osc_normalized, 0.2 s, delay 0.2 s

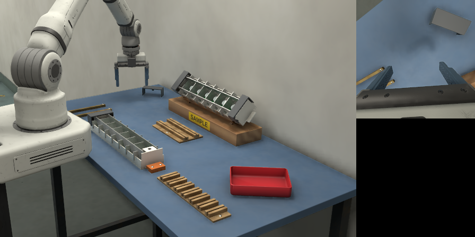R 591 312 86, 0 0 -100, 84 -54 0, 105. Base. Camera -497 -1282 670, 60 72 -36, 77 -64 0

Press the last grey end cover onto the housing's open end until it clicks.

[0.254, 0.051, -0.010, 0.000, 0.009, -0.230, -0.91, 0.000, 0.000, 0.000]
